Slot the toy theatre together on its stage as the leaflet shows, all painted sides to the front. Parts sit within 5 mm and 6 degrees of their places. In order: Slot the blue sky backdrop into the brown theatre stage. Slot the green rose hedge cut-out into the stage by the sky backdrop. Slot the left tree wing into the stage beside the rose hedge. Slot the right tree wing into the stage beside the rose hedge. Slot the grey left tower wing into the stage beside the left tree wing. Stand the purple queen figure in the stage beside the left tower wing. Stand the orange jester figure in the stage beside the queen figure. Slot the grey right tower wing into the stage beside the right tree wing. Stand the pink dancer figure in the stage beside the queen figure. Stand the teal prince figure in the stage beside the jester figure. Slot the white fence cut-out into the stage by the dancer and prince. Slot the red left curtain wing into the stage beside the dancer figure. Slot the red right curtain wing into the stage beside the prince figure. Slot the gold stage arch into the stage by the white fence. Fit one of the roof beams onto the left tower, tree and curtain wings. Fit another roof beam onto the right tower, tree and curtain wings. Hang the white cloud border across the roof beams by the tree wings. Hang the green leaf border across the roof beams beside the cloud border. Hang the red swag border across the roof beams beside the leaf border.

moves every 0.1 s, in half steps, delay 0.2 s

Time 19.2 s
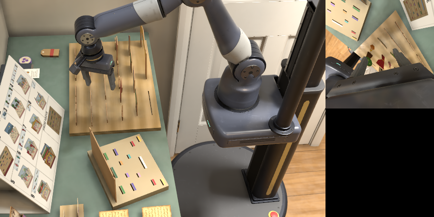C548 R459772527514599502408513537076e527679535

R492510608509542494500
R495512608510542493500
R495512608511542496500
R494514610511544496500
R494516610511542496500
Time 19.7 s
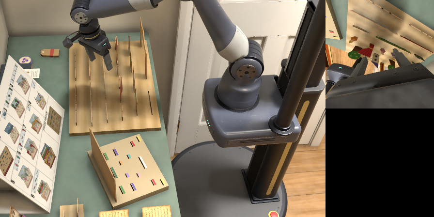C548 R457774554520598503428513569076e523682545

R493516607512540494500
R493518604512542494500
R493522604514542495500
R493526607514540495500
R493532604512534497500
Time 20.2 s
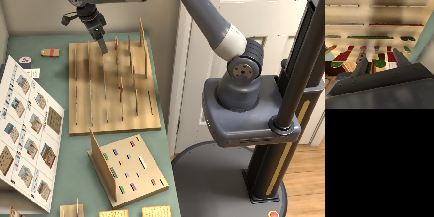C548 R454780586527596503466507594076e514694562

R493540597510526497500
R495550581506516499500
R496558559503506500500
R499548532
R500536510
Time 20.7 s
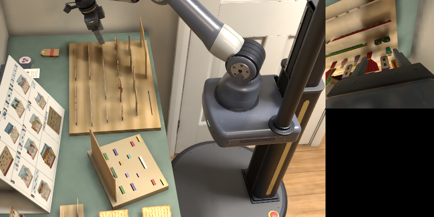C548 R452791609530595503487501599076e508707573

R503518500
hold
hold
hold
R501498498
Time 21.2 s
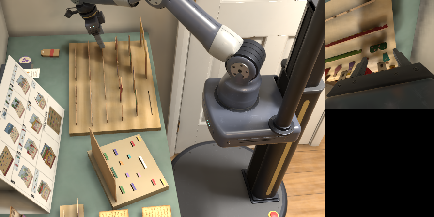C548 R452798611530595504486500599076e506712576

hold
R502498497
R501498496
hold
hold
R503498500
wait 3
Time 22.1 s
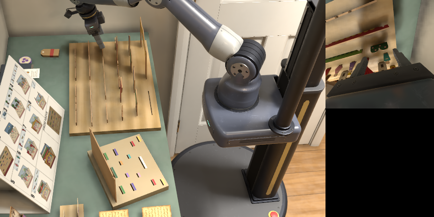C548 R451797611530595504486500599076e506712576

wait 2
R504512501
R506526502
R504540501
R503546500
R503540500
R502528501502500501500
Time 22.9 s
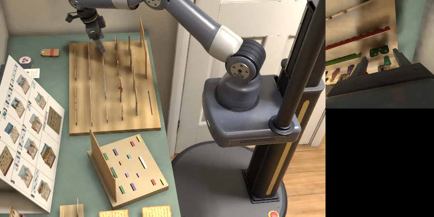C548 R452806611530595504486500599076e504715576

R502512501
R501502498
hold
R501498498500500500460
R503498500500500500460
R503498500500500500460
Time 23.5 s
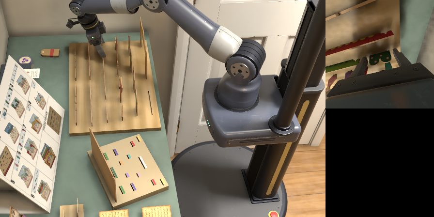C548 R452810611530595504486500599076e504717577

R503498500500500500460
R503498500500500500490
R500498500500500500490
R500498500500500500490
hold
